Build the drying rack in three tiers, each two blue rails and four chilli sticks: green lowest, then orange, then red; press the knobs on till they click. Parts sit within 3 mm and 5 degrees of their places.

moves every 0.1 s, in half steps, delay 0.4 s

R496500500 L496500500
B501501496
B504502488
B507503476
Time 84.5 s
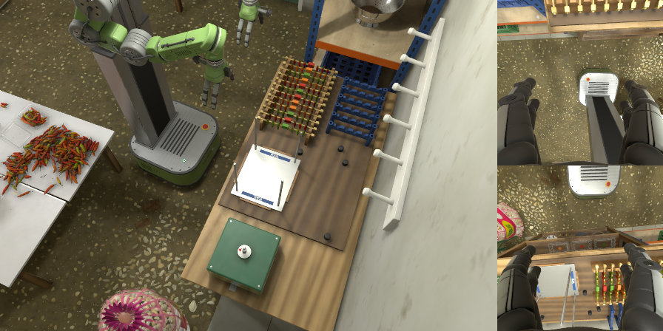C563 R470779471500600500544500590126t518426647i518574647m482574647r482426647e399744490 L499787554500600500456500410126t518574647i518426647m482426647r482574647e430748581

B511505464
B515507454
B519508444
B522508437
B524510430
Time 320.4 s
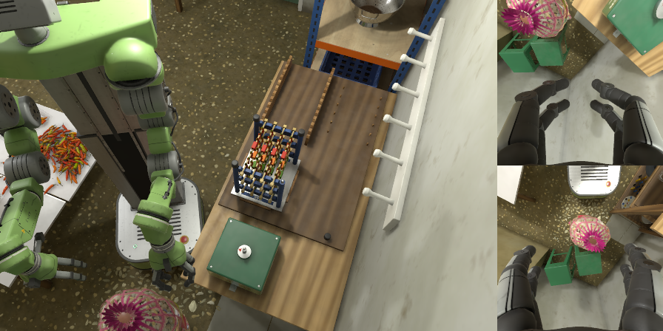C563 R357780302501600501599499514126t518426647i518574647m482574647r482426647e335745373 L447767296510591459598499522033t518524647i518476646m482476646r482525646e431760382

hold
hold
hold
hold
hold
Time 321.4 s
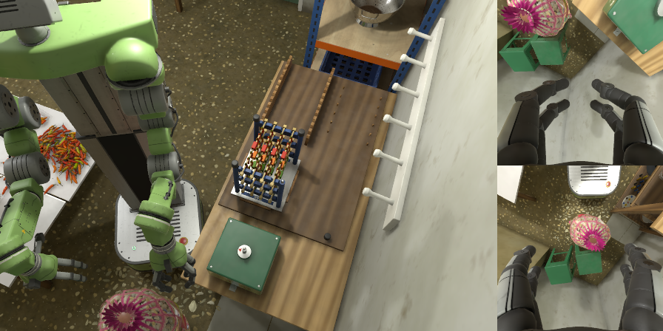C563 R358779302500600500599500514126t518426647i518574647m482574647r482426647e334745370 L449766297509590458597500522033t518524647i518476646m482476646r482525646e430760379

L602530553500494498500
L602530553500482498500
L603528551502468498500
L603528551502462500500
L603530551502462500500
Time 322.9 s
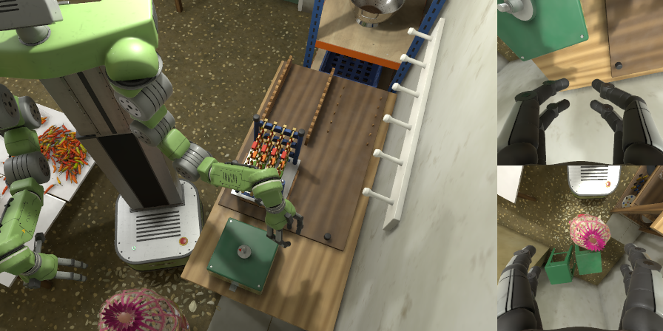C563 R358779302500600500599500514126t518426647i518574647m482574647r482426647e334745370 L528787335531591471567501575033t518524647i518476646m482476646r482525646e449766388

L593564521500462496500
L580580516500462496500
L554594510500462498500
L532600503500466498500
L510584498500476498500
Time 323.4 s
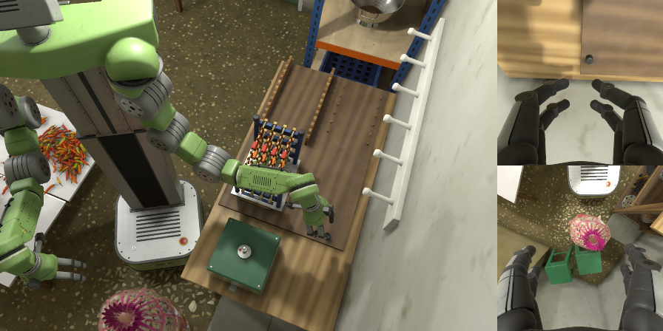C563 R358779302500600500599500514126t518426647i518574647m482574647r482426647e334745370 L562799346539591486533500594033t518524647i518476646m482476646r482525646e465763385

L498556496500486496500
L494528496
L492508498500498498500
hold
hold
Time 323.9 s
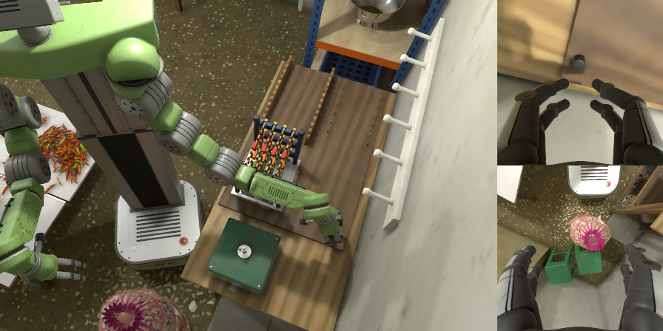C563 R359779302500600500599500514126t518426647i518574647m482574647r482426647e334745370 L574823349541591498505500600033t518524647i518476646m482476646r482525646e474760381

L496518496
L496536496
L494540498
L494532500
L492520500500500500500
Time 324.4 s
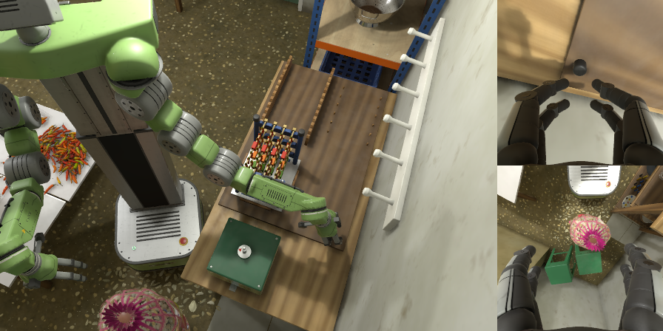C563 R358779302500600500599500514126t518426647i518574647m482574647r482426647e334745370 L573826348543590498503500600033t518524647i518476646m482476646r482525646e474761381

hold
hold
hold
Lt500497500i500502500m500502500r500498500
Lt500495500i500508500m500508500r500492500
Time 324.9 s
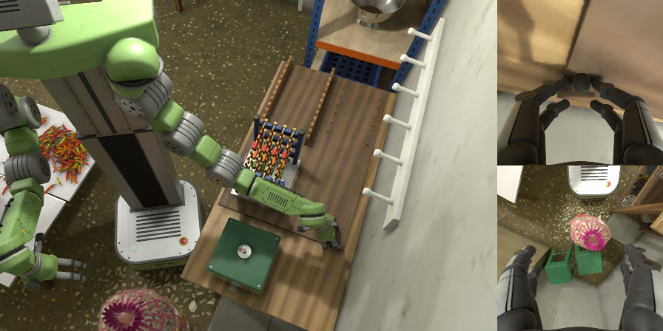C563 R358779302500600500599500514126t518426647i518574647m482574647r482426647e334745370 L573834348542591499503500600033t518524647i518476646m482476646r482525646e475760380

Lt500495500i500510500m500506500r500490500
Lt500495500i500505500m500505500r500495500
Lt500495500i500504500m500505500r500496500
Lt500497499i500504499m500504499r500497499
Lt500494497i500510496m500508497r500492497
Lt500494497i500511496m500507497r500492497
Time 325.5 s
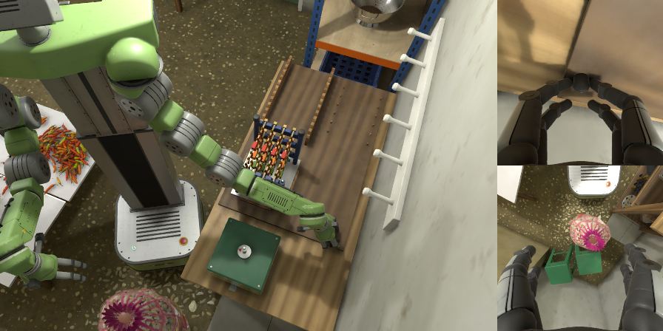C563 R358779302500600500599500514126t518426647i518574647m482574647r482426647e334745370 L573834348542591499503500600025t518521647i518480647m482480647r482520647e475760380

L496494502t500492498i500512496m500507498r500493498
L496474502t500495499i500508498m500501500r500499500
L492450502t500496499i500506498m500497501r500503501
L480422509
L465404517m500498501r500502501
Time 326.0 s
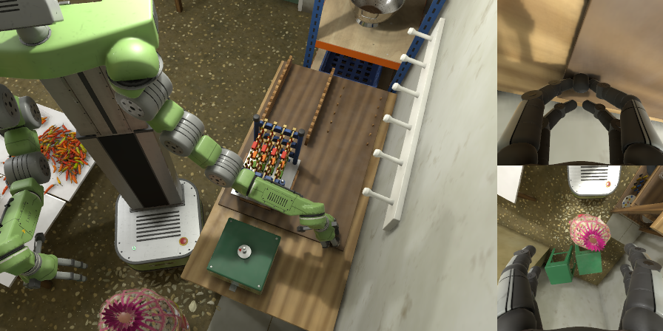C563 R358779302500600500599500514126t518426647i518574647m482574647r482426647e334745370 L573834348542591499503500600019t518518646i518483646m482489644r482510644e475760380

L451398527500502500500t500495498i500508498m500501500r500499500
L441402534502504500500t500494498r500498499
L435406538502510502500t500493498i500510497m500503499r500497499
L435408540502516502500i500511496m500503499r500497499
L437410542502518502500t500492498m500503499r500497499
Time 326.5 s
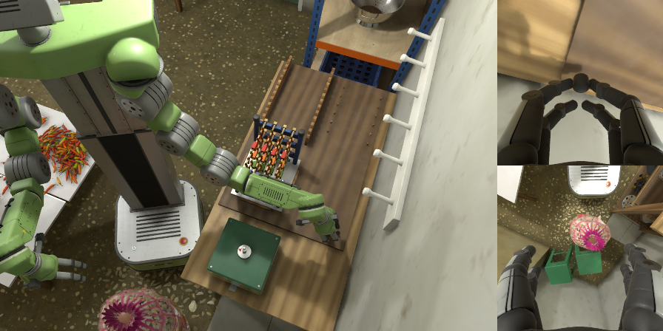C563 R358779302500600500599500514126t518426647i518574647m482574647r482426647e334745370 L570818350543590498503500600019t518518647i518483646m482489645r482511645e470763382

L437408544502516502500
L435410546500516502500
L432416550500516502500
L426430552502512502500
L424446552502506502500
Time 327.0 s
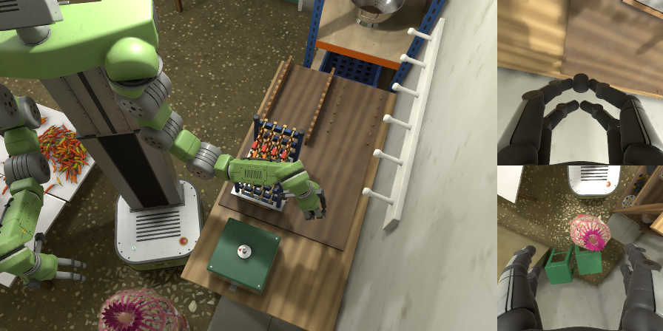C563 R358779302500600500599500514126t518426647i518574647m482574647r482426647e334745370 L553792360542590494514500599018t518518647i518484647m482492644r482507644e458766390

L437470540
L453492527
L476502511
L492504504t500494497i500509497m500499500r500501500
Lt500496498i500506498m500496501r500504501
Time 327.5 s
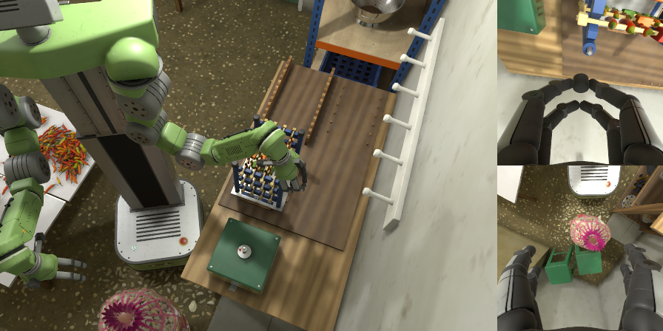C563 R358779302500600500599500514126t518426647i518574647m482574647r482426647e334745370 L535771374541590488525501597018t518518647i518484647m482492644r482507643e449763396

hold
Lr500503501
hold
L494500496
L492502496
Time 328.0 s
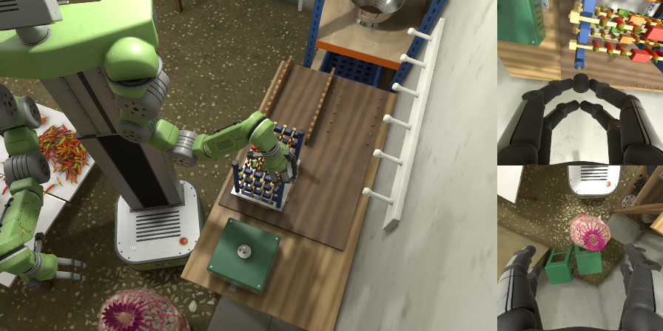C563 R358779302500600500599500514126t518426647i518574647m482574647r482426647e334745370 L529770378541591489525500597018t518518647i518484647m482491644r482508644e444762398

L494502496
hold
hold
hold
L496514496e508504500
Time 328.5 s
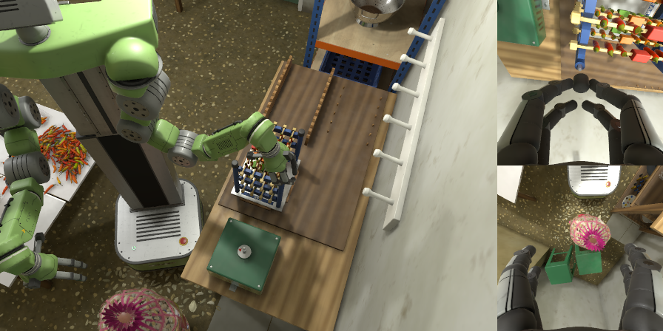C563 R358779302500600500599500514126t518426647i518574647m482574647r482426647e334745370 L529770378541591489525500597019t518518647i518483647m482489645r482511645e444762398

L496526494e502510500
L496526496
L496520498
L496518498
L498516498
L496510498
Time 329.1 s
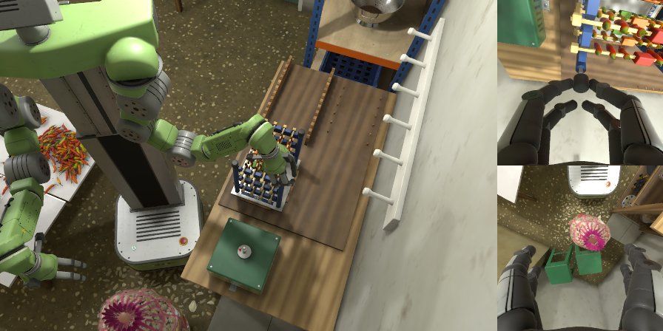C563 R358779302500600500599500514126t518426647i518574647m482574647r482426647e334745370 L529773377541591489525500597019t518518647i518483647m482489645r482511645e442763398

L496504498
hold
hold
Lt500497499i500505498
L498498498t500499500i500502500
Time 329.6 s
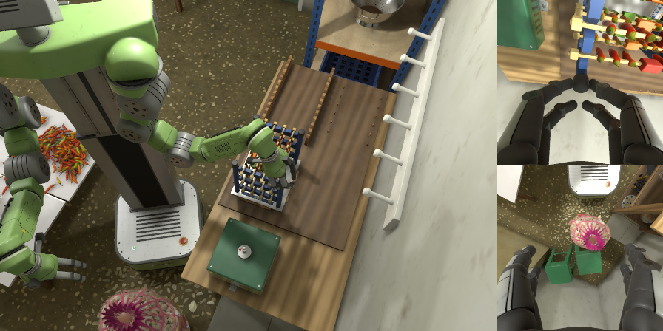C563 R358779302500600500599500514126t518426647i518574647m482574647r482426647e334745370 L529777377541591489525500597019t518518647i518483647m482489645r482511645e441766399

Lt500501500i500499500
L496496498t500501500i500499500m500498500r500502500
L496488498t500502500i500498500m500497500r500503500
L496482498t500502500i500498500m500497500r500503500
L496480498t500505500i500494500m500493501r500508501
L498482500t500503499m500492501r500509501
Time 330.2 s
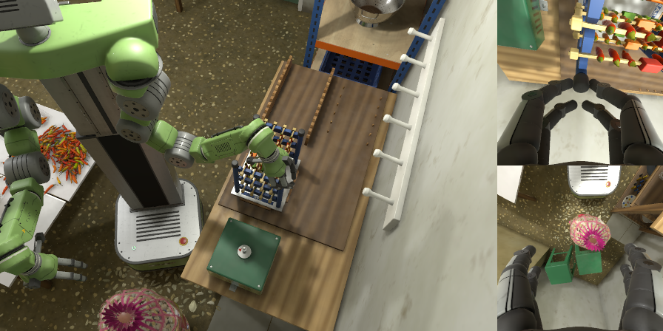C563 R358779302500600500599500514126t518426647i518574647m482574647r482426647e334745370 L529777377541591489525500597021t518519647i518482647m482489645r482511645e441765399

L498490498t500502500m500492502
Lm500495501r500505501
Lm500497501r500503501
hold
Lt500497500i500504500m500502501r500498501
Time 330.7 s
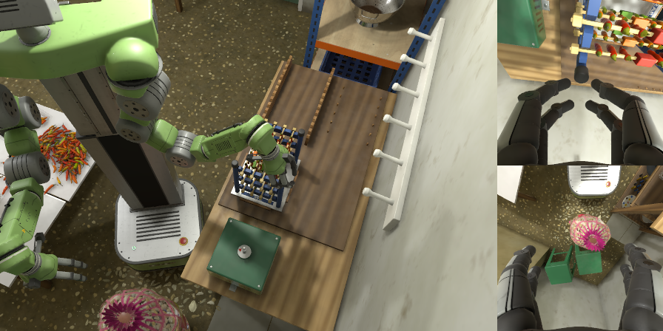C563 R358779302500600500599500514126t518426647i518574647m482574647r482426647e334745370 L529772378541591489525500597031t518524647i518477647m482482645r482518645e442763398

Lt500494500i500506500m500505500r500496500
Lt500494500i500506500m500506500r500495500
Lt500494500i500506500m500506500r500495500
Lt500494500i500506500m500506500r500495500
Lt500494500i500506500m500506500r500495500
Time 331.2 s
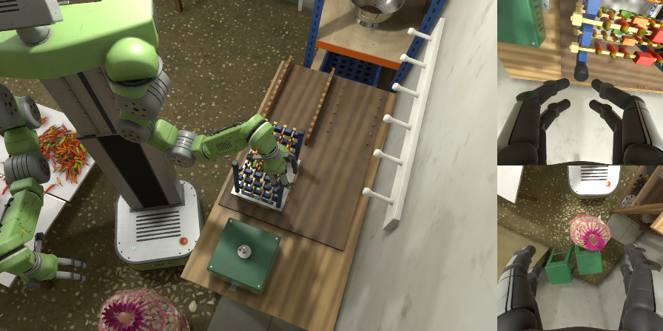C563 R358779302500600500599500514126t518426647i518574647m482574647r482426647e334745370 L529772378541591489525500597029t518523647i518477647m482478647r482522647e443763398

Lt500494500i500506500m500506500r500495500
Lt500494500i500506500m500506500r500495500
Lt500494500i500506500m500506500r500495500
Lt500494500i500506500m500506500r500495500
Li500505500m500505500r500495500
